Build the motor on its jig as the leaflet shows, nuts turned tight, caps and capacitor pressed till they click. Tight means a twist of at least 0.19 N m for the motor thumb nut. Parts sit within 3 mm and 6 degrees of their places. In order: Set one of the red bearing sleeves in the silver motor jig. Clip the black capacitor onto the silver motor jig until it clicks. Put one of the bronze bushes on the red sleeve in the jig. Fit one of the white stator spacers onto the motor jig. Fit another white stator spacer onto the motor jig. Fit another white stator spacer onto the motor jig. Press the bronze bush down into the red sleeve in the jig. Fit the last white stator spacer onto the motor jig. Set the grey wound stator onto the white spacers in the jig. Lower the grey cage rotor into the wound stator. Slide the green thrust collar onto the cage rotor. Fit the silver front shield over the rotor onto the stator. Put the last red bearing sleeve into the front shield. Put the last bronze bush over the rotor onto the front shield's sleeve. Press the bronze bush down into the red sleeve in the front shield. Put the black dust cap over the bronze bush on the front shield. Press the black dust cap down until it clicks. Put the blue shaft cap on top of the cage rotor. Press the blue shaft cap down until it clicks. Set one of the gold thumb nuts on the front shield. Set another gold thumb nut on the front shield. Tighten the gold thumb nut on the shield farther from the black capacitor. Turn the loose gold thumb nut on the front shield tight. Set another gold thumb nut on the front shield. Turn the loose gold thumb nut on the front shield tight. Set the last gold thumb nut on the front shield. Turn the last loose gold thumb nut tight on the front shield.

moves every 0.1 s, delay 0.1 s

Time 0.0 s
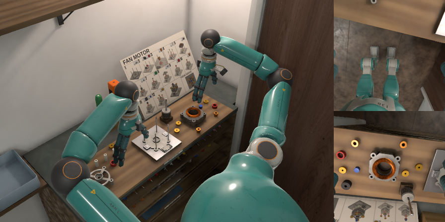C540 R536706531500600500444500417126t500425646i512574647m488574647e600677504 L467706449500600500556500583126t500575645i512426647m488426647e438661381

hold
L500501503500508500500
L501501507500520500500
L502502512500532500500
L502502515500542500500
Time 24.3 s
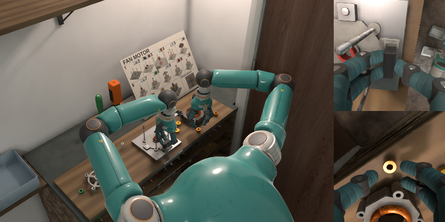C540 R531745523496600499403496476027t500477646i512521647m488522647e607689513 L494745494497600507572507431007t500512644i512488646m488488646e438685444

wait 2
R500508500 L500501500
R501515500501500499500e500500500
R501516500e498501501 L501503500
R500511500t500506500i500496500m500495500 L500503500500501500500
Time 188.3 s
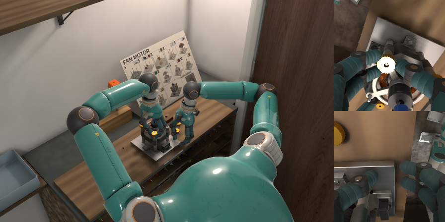C540 R508751505479596481571502430027t500477646i512521646m488522647e594704519 L482729492505600498409505541017t500516645i512482647m488482647e434664435

R502492502 Lt500503499i500498499m500497499
R504485504t500499500e503489499 L500498499
R509478510t500502499 L500493500m500499500
R513477515500501499500t500500499i500503500m500502500 L500489499501501499500
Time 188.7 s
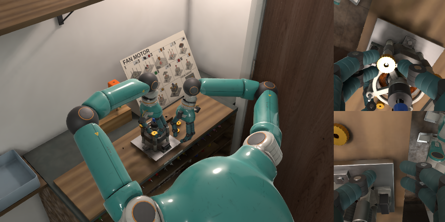C540 R510745507480596481571500429029t500475647i512521646m488522647e596700518 L482727492504600498409505541023t500519644i512480646m488479646e434663434

R506489519502505495500t500500499 L499494491504506497500t500502501
R494501522504510490500 L497500481508512496500i500499500
R485509525506513486500 L495512473511516494500t500502501
R484511527507514484500 L495521470513519494500
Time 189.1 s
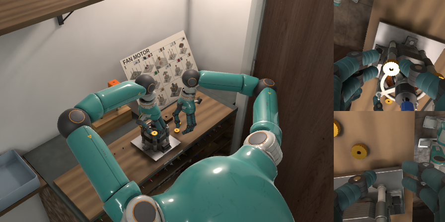C540 R511743515488598486563496423031t500475646i512524647m488523647e593698519 L481726487509599505415505552025t500521645i512479646m488478646e429662429

R488510523507512487500 L496530473513517495500t500502500
R492507516506509492500 L499534480510513496500
R497504508504505496500 L504532492505507498500
L508526503502503499500
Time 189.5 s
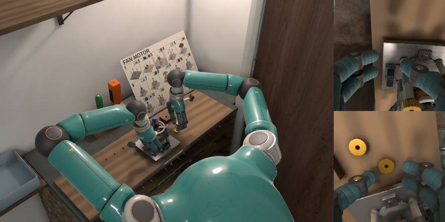C540 R506747524503600495549494413032t500475646i512524647m488523647e579699521 L480739477518597519429500570027t500522645i512479646m488478646e415668418

L511521509e509507515
R500500500e501498500 L511516510
L507508507
hold
